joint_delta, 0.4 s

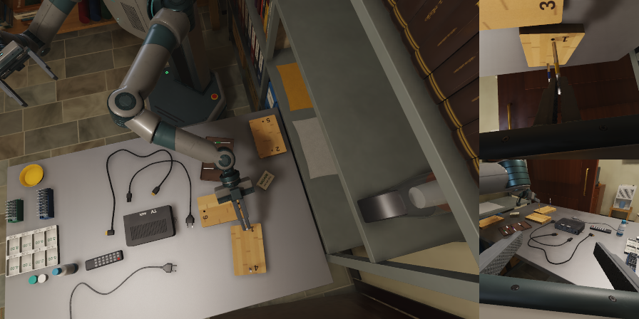R joints 46 29 -19 122 -92 69 -3, 570 -35 269, 25 94 -23, 95 -28 -13, 128. L joints 96 8 106 95 -29 -49 -88, 607 822 113, 57 65 -50, -75 66 0, 7. Torso joints 593. Base. Camera 652 823 1053, -25 -14 -96, -49 87 0

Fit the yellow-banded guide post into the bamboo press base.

L494500501499506500499493 B500500500
